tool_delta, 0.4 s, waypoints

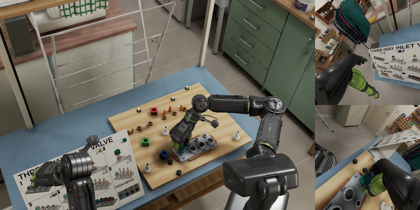R 142 1214 879, 0 100 -3, -73 -2 -68, 18, tips 14 22 124, 15 64 125, 7 45 63, -11 42 56, -22 42 51. L -259 916 520, 0 100 0, 91 0 -42, 96, tips 15 12 123, 21 -106 124, 4 -106 125, -13 -107 122, -28 -104 102. Base. Camera 1287, 3 73 68, 100 -3 0

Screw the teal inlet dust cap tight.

R499499501500497581485t504513498i502485495m500500500r500500500l501499501 L500500500500500500500 B500500500
